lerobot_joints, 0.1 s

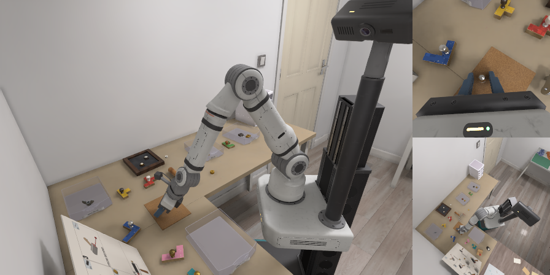R joints -23 27 126 -108 18 -47, 578 146 823, 59 -7 -80, -11 -99 0, 35. Torso joints 403. Base. Camera 299 794 1489, 10 -88 -46, -99 -10 -4
{"j1.pos": -22.6, "j2.pos": 26.9, "j3.pos": 125.8, "j4.pos": -108.1, "j5.pos": 17.7, "j6.pos": -47.1, "grip.pos": 32, "t1.pos": 403.3, "forward.pos": 0.0, "left.pos": 0.0, "turn_left.pos": 0.0}

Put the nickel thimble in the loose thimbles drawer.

{"j1.pos": -22.6, "j2.pos": 26.9, "j3.pos": 125.8, "j4.pos": -108.0, "j5.pos": 17.7, "j6.pos": -47.2, "grip.pos": 0, "t1.pos": 403.3, "forward.pos": 0.0, "left.pos": 0.0, "turn_left.pos": 0.0}
